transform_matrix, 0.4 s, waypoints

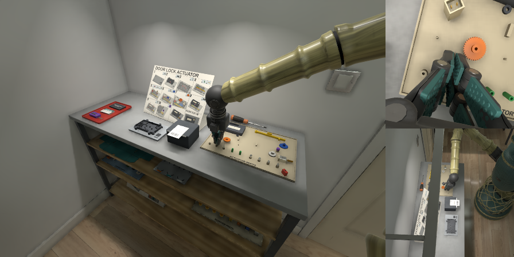R 698 -236 43, 20 -17 -96, -63 -77 0, 3. Base. Camera 138 -16 489, 82 -14 -55, -17 -98 0
matrix: 0.748 -0.632 0.203 0.698 -0.609 -0.775 -0.171 -0.236 0.266 0.004 -0.964 0.043; gripper: 0.003
base: 0.000 0.000 0.000

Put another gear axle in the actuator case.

matrix: 0.746 -0.633 0.204 0.703 -0.610 -0.774 -0.170 -0.229 0.266 0.002 -0.964 0.111; gripper: 0.000
